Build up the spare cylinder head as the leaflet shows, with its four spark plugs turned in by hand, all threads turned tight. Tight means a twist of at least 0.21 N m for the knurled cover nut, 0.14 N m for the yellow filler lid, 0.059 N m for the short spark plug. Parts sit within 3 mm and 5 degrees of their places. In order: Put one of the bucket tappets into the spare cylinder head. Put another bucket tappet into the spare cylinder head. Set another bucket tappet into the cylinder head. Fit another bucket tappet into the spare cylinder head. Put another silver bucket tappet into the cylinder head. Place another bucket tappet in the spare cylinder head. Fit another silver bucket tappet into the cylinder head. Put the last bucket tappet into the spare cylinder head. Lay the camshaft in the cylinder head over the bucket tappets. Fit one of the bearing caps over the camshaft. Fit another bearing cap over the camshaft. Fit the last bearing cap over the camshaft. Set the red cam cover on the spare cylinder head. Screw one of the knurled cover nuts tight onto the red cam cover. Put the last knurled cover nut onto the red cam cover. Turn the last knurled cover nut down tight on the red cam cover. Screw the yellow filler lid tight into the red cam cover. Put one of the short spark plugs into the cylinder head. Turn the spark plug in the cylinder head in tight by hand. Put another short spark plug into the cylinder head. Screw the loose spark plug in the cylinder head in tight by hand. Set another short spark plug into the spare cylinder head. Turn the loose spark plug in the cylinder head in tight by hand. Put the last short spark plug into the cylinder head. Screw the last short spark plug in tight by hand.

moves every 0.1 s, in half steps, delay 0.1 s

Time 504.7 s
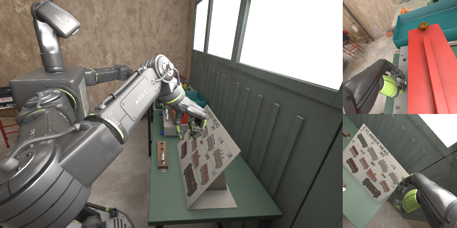C524 R514568367500600500594500535025t515527624i524567626m506567625r490540566l479539560e460546294 L490623554526597503549489414013t515469624i524441626m507441626r490460566l479462559e416554534

L497498500510536500500t500495499i499502499m500503499
L498498499510536500500t501484495i499505497m499505497r500500498l500499498
L500498500509534502500t502479493i498507496m499509495r500500497l501499497e477490510
L500498500509534502500t501482494i498509496m499508496
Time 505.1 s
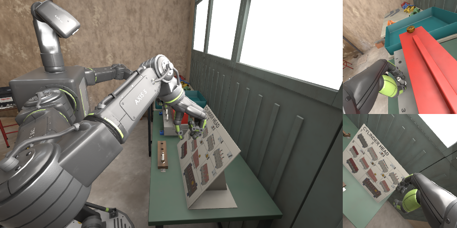C524 R514568368500600500594500535025t515527624i524567626m506567625r490540566l479539560e460546294 L490623554526597503528495404012t515470624i524443626m507443626r490460566l479461559e410554536

L499496502510536500500t501482494i498510496r500500497l501499497
L499496502510536500500t501480493i498512496m500509496r500500497
L499496502510536500500l500500498
L500496500510536500500t499478492r500500497l500500498
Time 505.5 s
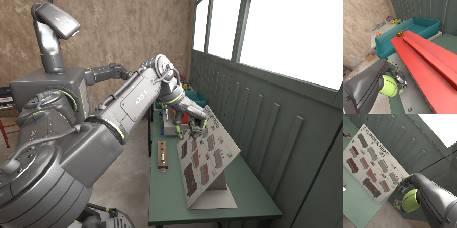C524 R514568367500600500594500535025t515527624i524567626m506567625r490540566l479539560e460547294 L490623554525597503498503400008t518467624i524443625m506445624r490460562l479460555e405553538

L500494500510534500500t497477491i497513495l500500498
L500494500510534500500t496476491m499508496r500499497l500499498e475494506
L500494500508534499500l500499498
L500494500506520499500t495477491i497514494
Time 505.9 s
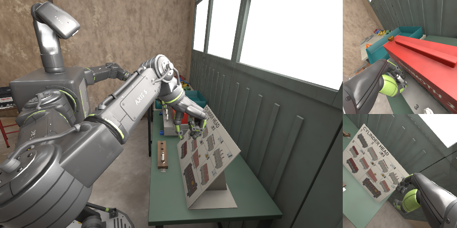C524 R514568368500600500594500535025t515527624i524567626m506567625r490540566l479539560e460546294 L489623554525597503475509404007t520466624i525443626m506446624r491460559l479460553e399552540

Lt494478491r499499498l500499499
L499494502501502498500
hold
L498498499500500500500
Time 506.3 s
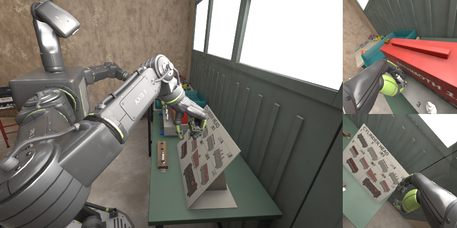C524 R514568367500600500594500535025t515527624i524567626m506567625r490540566l479539560e460546294 L490623554525597503462512408005t520465624i526445625m505446624r490459557l478458551e397552541

Lt492479491i496512495r500498499
hold
hold
hold
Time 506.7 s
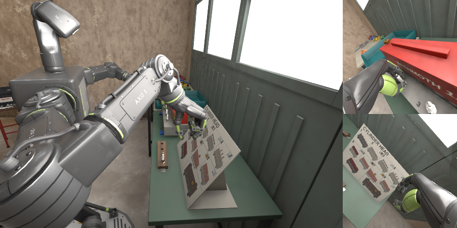C524 R514568368500600500594500535025t515527624i524567626m506567625r490540566l479539560e460546294 L490623554525597503463512408005t519465623i525444625m505445625r490457556l478458551e397552541

Lt496485494i497509496m501507496
Lt498495498i499503499m500502499
Lt500501500i500499500m500499500
Lt499503500i500497500m499497500
Lt499505500i500495500m500494500
Lt497513500i500487500m500485500r500502504l501502502
Lt497512501i499485500m501482501l501503503
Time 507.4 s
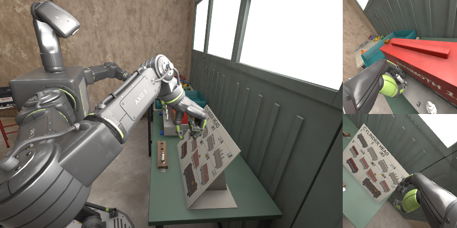C524 R514568368500600500594500535025t515527624i524567626m506567625r490540566l479539560e460546294 L490623554525597503463512408011t519468624i526441625m504443624r490457556l478458551e397552541

Lt497507501i498490500m501488501r500502507l500501504
Li498497500m501496501r500500504l500501503
Lt499499500m501501500r500500503
Lt499499500r500500502l500500502
